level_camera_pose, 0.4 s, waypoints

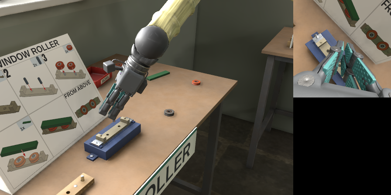R -103 425 756, -51 86 -4, -8 0 100, 7. Camera 523, 0 45 89, 100 -1 0
R474606439449586496492500600007

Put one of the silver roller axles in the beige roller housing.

R478610441449586496492500600000
